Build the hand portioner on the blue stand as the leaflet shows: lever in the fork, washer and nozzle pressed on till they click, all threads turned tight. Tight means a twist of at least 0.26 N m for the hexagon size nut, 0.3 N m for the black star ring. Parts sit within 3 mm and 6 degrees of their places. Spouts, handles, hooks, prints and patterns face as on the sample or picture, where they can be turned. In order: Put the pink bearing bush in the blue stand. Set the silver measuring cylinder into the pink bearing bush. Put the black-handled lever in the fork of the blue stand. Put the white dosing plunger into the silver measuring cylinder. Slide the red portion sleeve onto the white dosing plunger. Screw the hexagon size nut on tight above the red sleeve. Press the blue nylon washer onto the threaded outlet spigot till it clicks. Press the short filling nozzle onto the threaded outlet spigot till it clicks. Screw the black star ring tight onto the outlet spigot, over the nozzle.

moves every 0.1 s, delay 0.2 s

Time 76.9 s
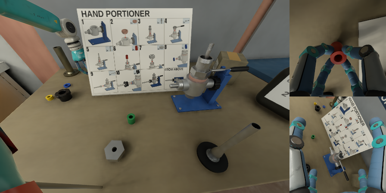C544 R553458272437553557573515567126t500427623i572500623m500572623r428500623e632475209 L422573380517599499575488565021t500518622i517500623m500485623r484500622e396487318 E530543

L490477467
L492479460
L497481455
L502482452
L505483450
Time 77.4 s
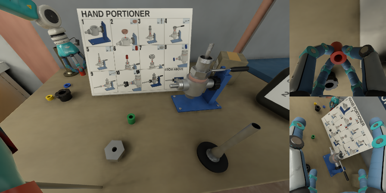C544 R553458272437553557573515567126t500427623i572500623m500572623r428500623e632475209 L417563366517599500575488565021t500518622i517500623m500485623r484500622e382473309 E530543

L507483450
L513482455
L521480461
L531478471
L539476481
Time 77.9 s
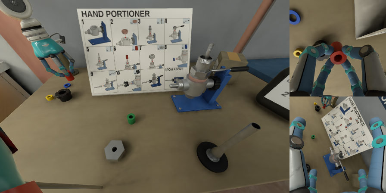C543 R553458272437553557573515567126t500427623i572500623m500572623r428500623e632475210 L420554340517599500575488565021t500518622i517500623m500485623r484500622e374456297 E530543

L545476489
L547477493
L548477495
L549477496500500500500
L549477497e524516529
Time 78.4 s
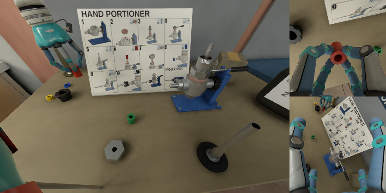C543 R553458272437553557573515567126t500427623i572500623m500572623r428500623e632475210 L442542329517599499575488565021t500518622i517500623m500485623r484500622e376456300 E530543

L549477498e531514531
L548478498e534514530
L549479498500500500500e540514530
L550479498e544511528
L549479498e547508525
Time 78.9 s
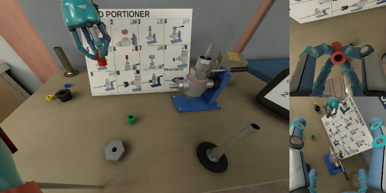C544 R553458272437553557573515567126t500427623i572500623m500572623r428500623e632475209 L469530328516599499575488565021t500518622i517500623m500485623r484500622e390465315 E530543

Re500500500 L549480498e548504521
L549480499i484501491m500515492r514501493
L549482497
L550482497501500500500
L550483497i484501492r515501493
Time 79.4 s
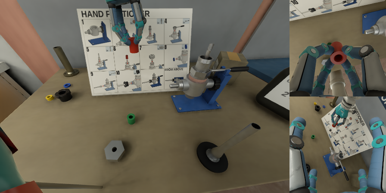C544 R553458272437553557573515567126t500427623i572500623m500572623r428500623e632475209 L497519327516599498575489565021t500518622i517500623m500485623r483500622e416469328 E530543

L551484497
L551485497
L551488497
L550492496i485501492r515501493
L548496495i485501492r515501493
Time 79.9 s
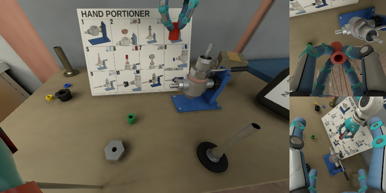C544 R553458272437553557573515567126t500427623i572500623m500572623r428500623e632475209 L525510325515599499575489565021t500518622i517500622m500485623r483500623e445467331 E530543

L540500496i485501492r515501493
L529502496i485501492r515501493
L515501497i485501492r515501493
Li485501492r515501493
L499499500i485501492r515501493
